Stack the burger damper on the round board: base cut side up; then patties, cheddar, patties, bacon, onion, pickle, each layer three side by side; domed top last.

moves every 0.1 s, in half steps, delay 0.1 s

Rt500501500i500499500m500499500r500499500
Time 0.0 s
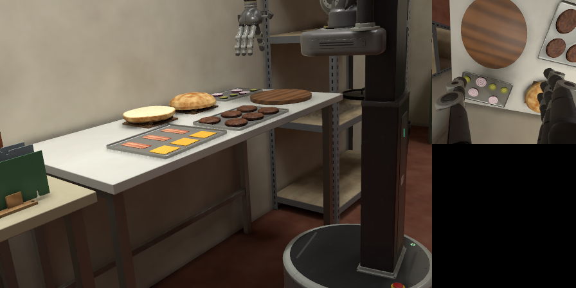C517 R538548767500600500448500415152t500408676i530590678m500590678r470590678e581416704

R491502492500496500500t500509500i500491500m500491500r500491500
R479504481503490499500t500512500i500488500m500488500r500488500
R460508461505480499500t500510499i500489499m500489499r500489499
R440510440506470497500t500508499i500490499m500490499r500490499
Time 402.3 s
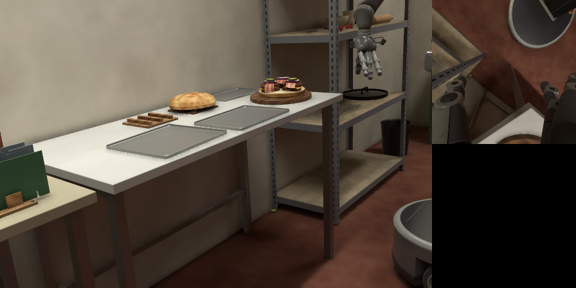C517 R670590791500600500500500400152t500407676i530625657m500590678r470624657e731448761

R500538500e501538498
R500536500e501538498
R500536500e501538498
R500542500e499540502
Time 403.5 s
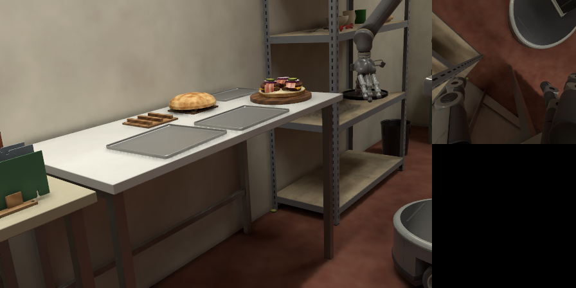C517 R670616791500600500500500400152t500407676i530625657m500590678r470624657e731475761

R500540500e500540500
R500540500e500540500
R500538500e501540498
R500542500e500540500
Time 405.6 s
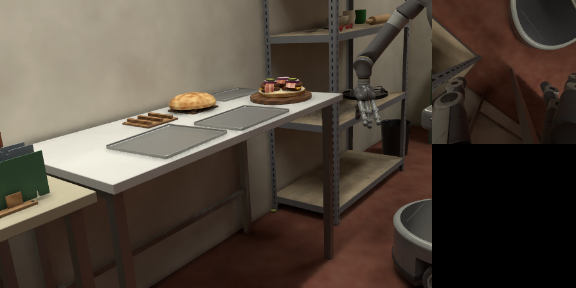C517 R670647791500600500500500400152t500407676i530625657m500590678r470624657e731506760

R500528500e500528500
R500536500e500536500
R500542500e500540500
R500546500e498544503
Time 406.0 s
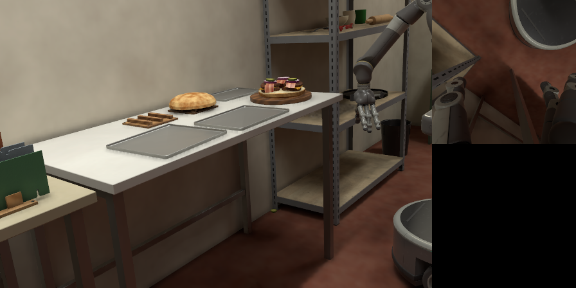C517 R670653791500600500500500400152t500407676i530625657m500590678r470624657e731513760

R502552501e496544507
R502548501e497542505
R500542500e500540500
R501538498e501540498
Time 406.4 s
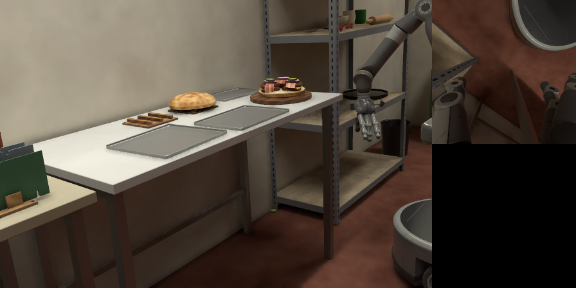C517 R670664791500600500500500400152t500407676i530625657m500590678r470624657e731522761

R500538500e501540498
R500540500e500540500
R500542500e499540502
R500540500e500540500
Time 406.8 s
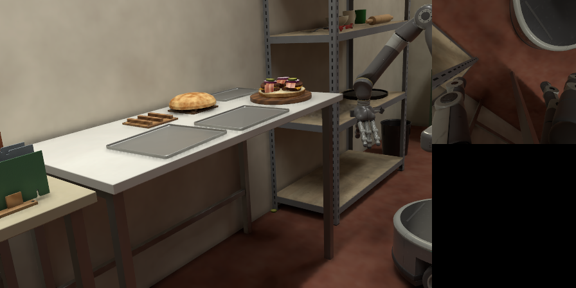C517 R670673791500600500500500400152t500407676i530625657m500590678r470624657e731531761

R500540500e500540500
R500538500e500540500
R500538500e501538498
R500538500e501540498
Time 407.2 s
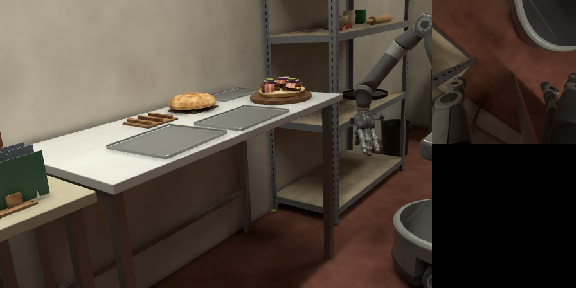C517 R670682791500600500500500400152t500407676i530625657m500590678r470624657e731540761

R500542500e500542500
R500540500e500542500
R500538500e501540498
R500540500e500540500
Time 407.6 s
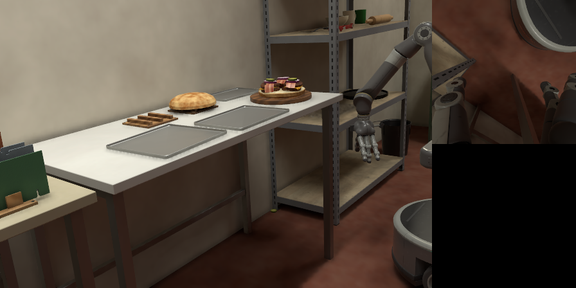C517 R670691791500600500500500400152t500407676i530625657m500590678r470624657e731549761

R500542500e499540502
R500540500e500540500
R500540500e500540500
R500540500e500540500
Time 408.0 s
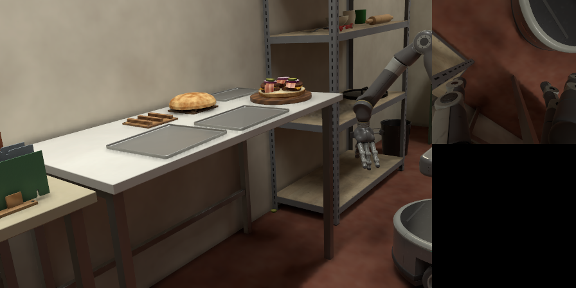C517 R670700791500600500500500400152t500407676i530625657m500590678r470624657e731558761

R500538500e501540498
R500538500e501540498
R500540500e500540500
R500542500e499540502
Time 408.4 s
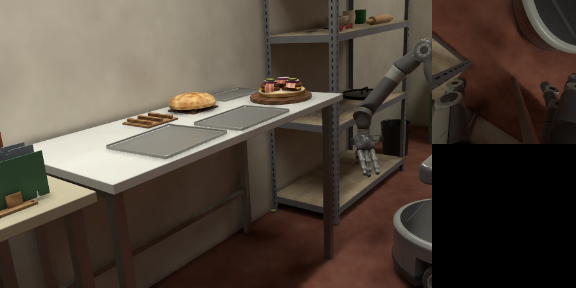C517 R670709791500600500500500400152t500407676i530625657m500590678r470624657e731567761

R500542500e499540502
R500540500e500540500
R500536500e501538498
R500538500e501538498
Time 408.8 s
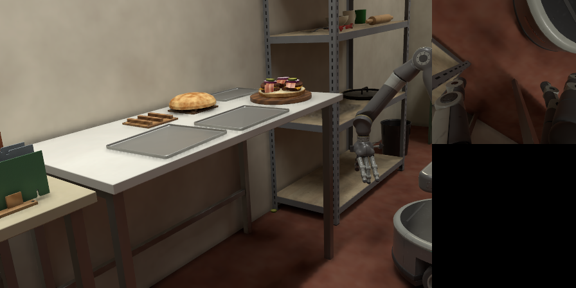C517 R670718791500600500500500400152t500407676i530625657m500590678r470624657e731576761

R500538500e500540500
R500540500e502540501
R500540500e500540500
R500540500e501540498
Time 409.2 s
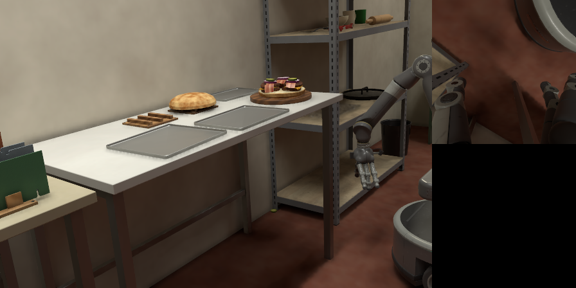C517 R670726791500600500500500400152t500407676i530625657m500590678r470624657e731585761

R500536500e502540497
R500532500e504538493
R500524500e504532493
R500518500e502522497
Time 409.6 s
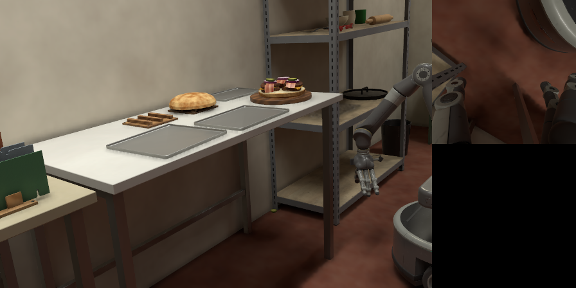C517 R670735791500600500500500400152t500407676i530625657m500590678r470624657e731594760

R500512500e500512500
hold
hold
hold
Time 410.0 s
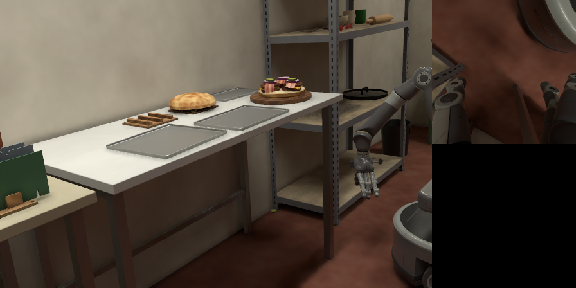C517 R670737791500600500500500400152t500407676i530625657m500590678r470624657e732597760

B503500500
B512500500
B524500500
B536500499
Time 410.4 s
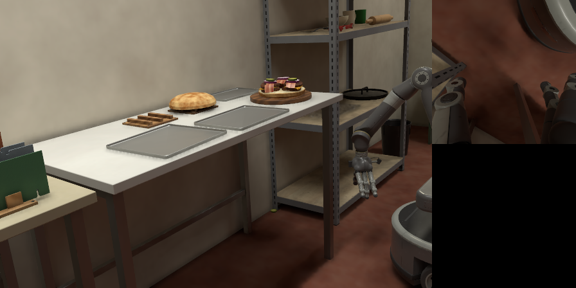C517 R668737793500600501500501400152t500407676i530625657m500590678r470624657e730597761

B546500498
R500502500 B554500498
B560500499
B563500499
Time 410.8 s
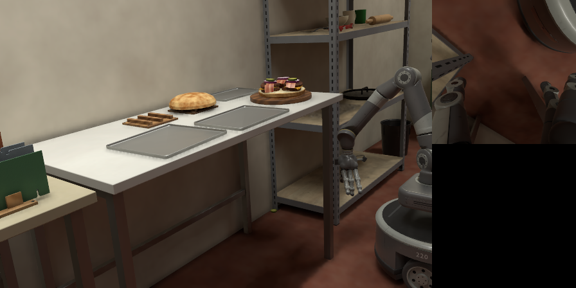C517 R652737808500600501500501400152t500407676i530625657m500590678r470624657e716597774

B562500499
B559500499
B553500499
B546500499
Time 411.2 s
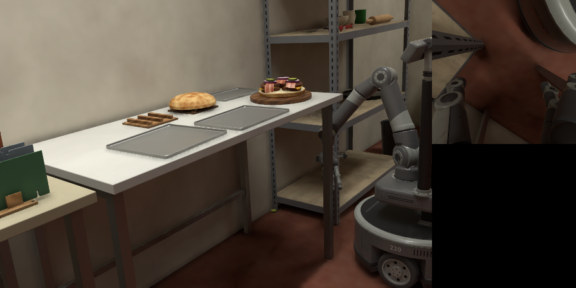C517 R632737826500600500500500400152t500407676i530625657m500590678r470624657e695597793

B536500500
B524500500
B511500500
hold
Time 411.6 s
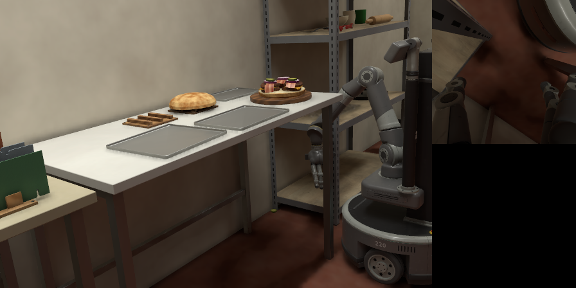C517 R622737836500600500499500400152t500407676i530625657m500590678r470624657e683597804

hold
hold
hold
R496504502500508500500t500506500m500494500 B500500500
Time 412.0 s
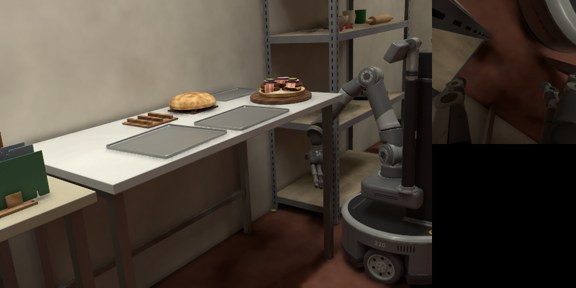C517 R622737836500600500499500400152t500407676i530625657m500590678r470624657e683597804

R491508508500516500500t500512500m500488500
R485514514500526500500t500511500m500489500
R480520519500538500500t500510499m500490499
R476524521500546500500t500508499m500490499
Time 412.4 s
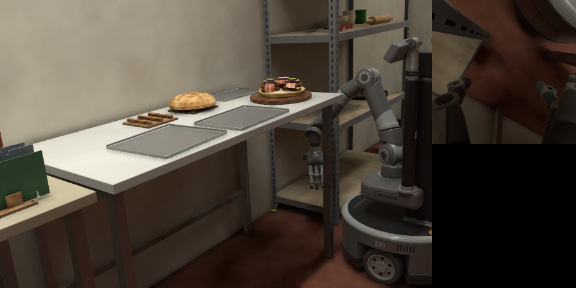C517 R619740838500600500484500401136t500419676i530625657m500578679r470624657e681598806

R473524524500548500500t500507500m500489500
R473526524500550500500t500506500m500488500
R473528524502550501500t500507500m500488500
R473526524502550501500t500508500m500488500
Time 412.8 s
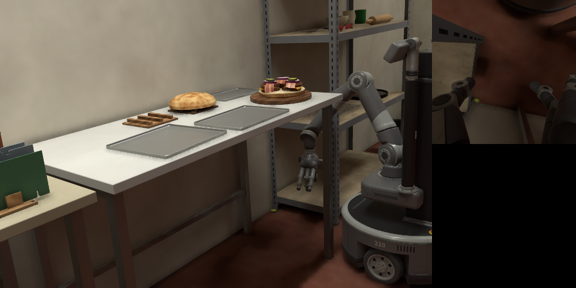C517 R614745843501600500448500415113t500427676i530625657m500564678r470624657e673603811

R473526524502550501500t500508500m500488500
R473526524500550500500t500508499m500488499
R473526524500550500500t500509500m500488494
R474526525502550501500t500509500m500488488
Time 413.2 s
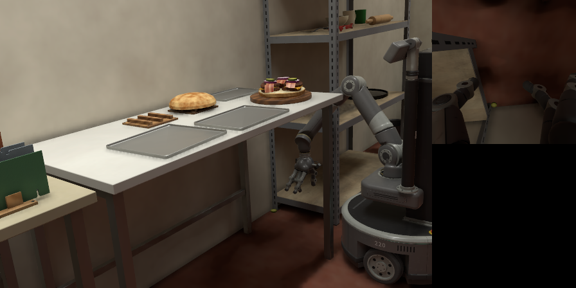C517 R607751848501600500419501442089t500436676i530625657m500549677r470624657e665608815

R474526525502550501500t500510500m500487484
R473528526502550501500t500510500m500490489
R472530528500552500500t500510498m500497494
R474532529500552500500t500511491m500498498
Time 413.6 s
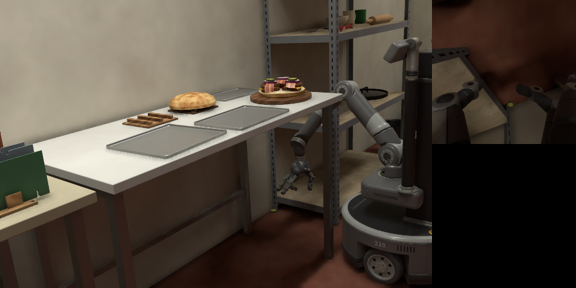C517 R602758854501600500403501478063t500447676i530625657m500533661r470624657e657614818

R476532530500550500500t500512487
R475534532501550498500t500512485
R476536534501550498500t500509494m500497499
R478536534501548498500t500505502i500497503m500489496r500495504
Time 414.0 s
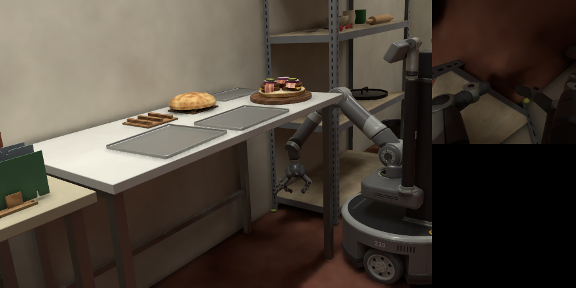C517 R596765861502600499402502518046t500463662i530625657m500532660r470624657e649622820

R480536535501546498500t500497502i500500499m500500501r500501500
R480536535501544498500t500500496i500500499
R481534533499544497500t500501495i500502498m500506502
R483534534498542499500
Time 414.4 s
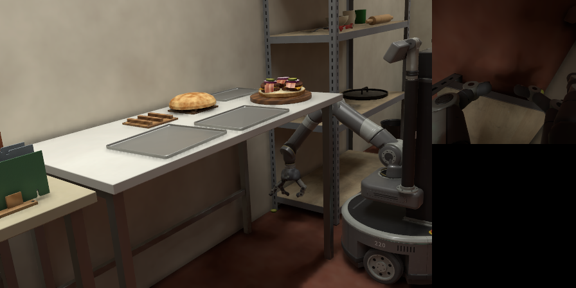C517 R591773869504600498414505551042t500465660i530623657m500530660r470625657e641633823

R484534532500540500500t500501499
R483532530500540500500
R484530528498536499500
R490524522498528499500
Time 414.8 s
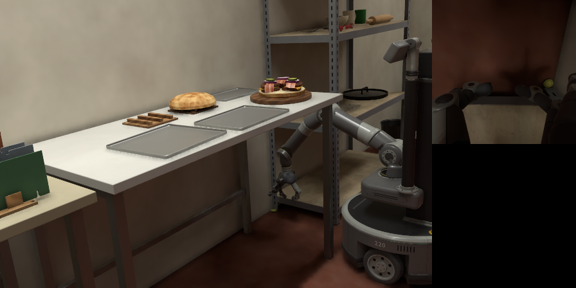C517 R588781876504600495435507576043t500466658i530625657m500532660r470625656e636643826

R494516515500518500500
R495506509
hold
R500498500500500500500
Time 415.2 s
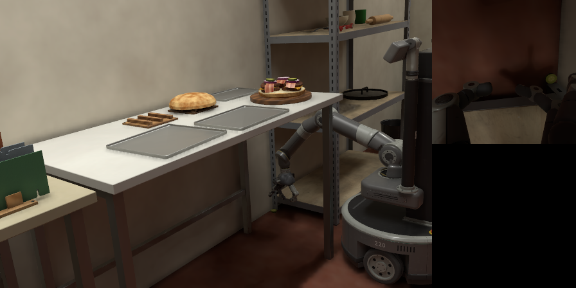C517 R586784879504600494444507583043t500466658i530625657m500532660r470625656e634650828

hold
hold
R497516505
R491532511
R488546514
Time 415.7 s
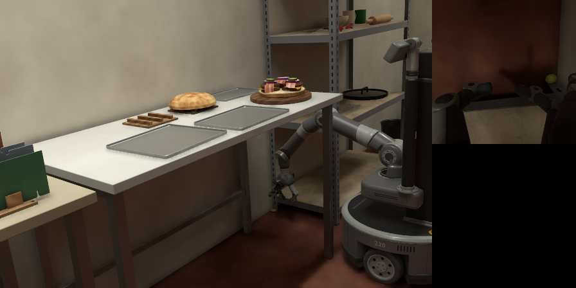C517 R586784879504600494444507583043t500466658i530625657m500532660r470625656e634651829

R485550514502500501500
R487554515
R487552515
R489546512
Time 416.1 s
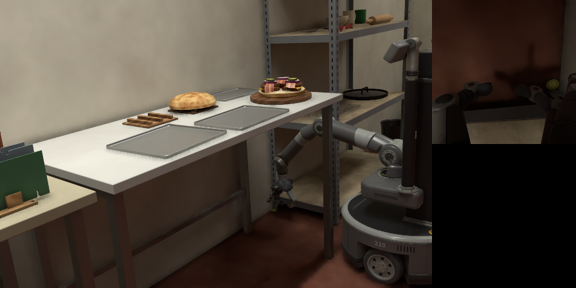C517 R583795882504600494444507583043t500466658i530625657m500532660r470625656e632663831

R492540507
R495534504
R499526502
R500514500
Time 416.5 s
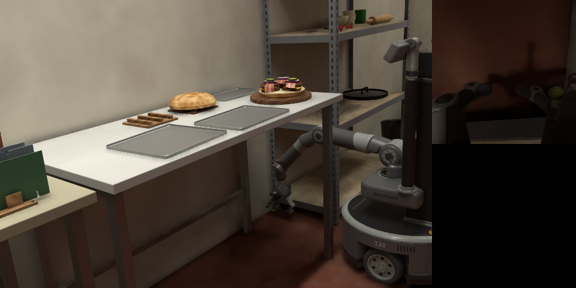C517 R581805884504600494444507583043t500466658i530625657m500532660r470625656e630673832

hold
hold
hold
R499508502
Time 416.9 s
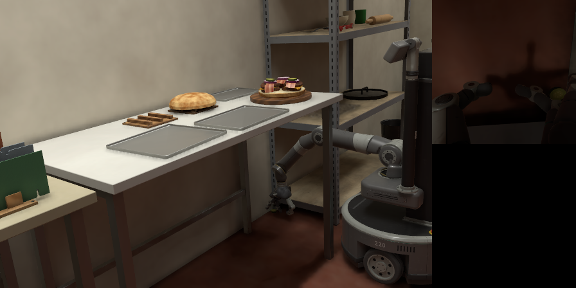C517 R581807884504600494444507583043t500466658i530625657m500532660r470625656e630674833

R498516503
R500520504
R498518503
R499520502
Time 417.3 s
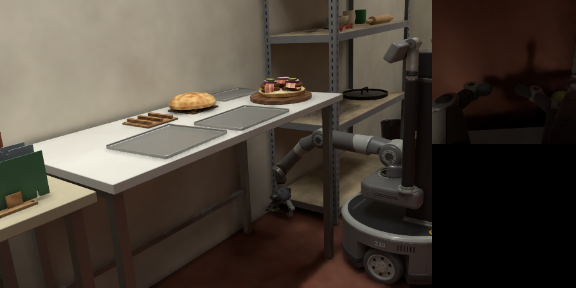C517 R581810885504600494444507583043t500466658i530625657m500532660r470625656e630678833

R499518502
R499510502
R499504502
hold
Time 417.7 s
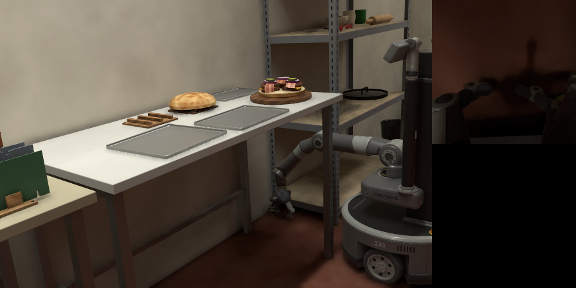C517 R581813885504600494444507583043t500466658i530625657m500532660r470625656e630682833

hold
R500504504
R501508510
hold
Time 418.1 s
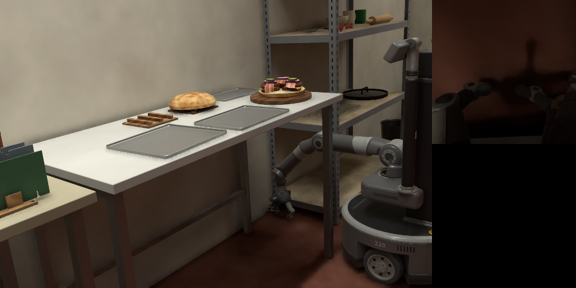C517 R581814886504600494444507583043t500466658i530625657m500532660r470625656e630682833

hold
hold
R500506504
R501510510
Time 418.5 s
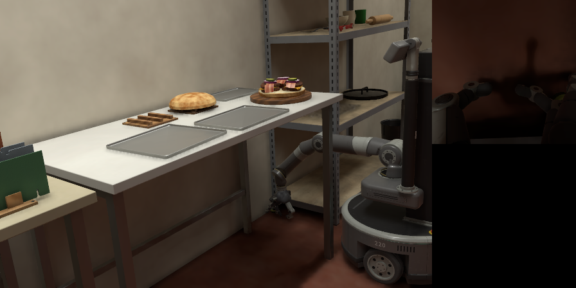C517 R581814887504600494444507583043t500466658i530625657m500532660r470625656e631684834

hold
hold
R500502500r500499501
hold
hold
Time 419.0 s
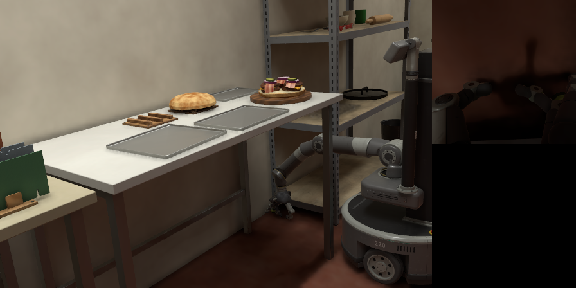C517 R581816888504600495444506583043t500466658i530625657m500532660r470625656e631686834

R504500493
R508500486
R507500483r500498502
R508500482
